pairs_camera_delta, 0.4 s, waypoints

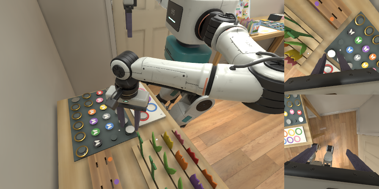R -76 -367 793, -2 75 66, -14 -66 74, 128. L -47 117 529, -2 75 66, -97 -17 17, 45. Base. Camera 1285, 2 -75 -67

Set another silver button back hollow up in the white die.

R: position x=+0 y=+0 z=+0 | L: position x=+0 y=+12 z=+11 rotation rx=-0.1 ry=-0.1 rz=+0.1 | base forward=+0 left=+0 turn_left=+0.0
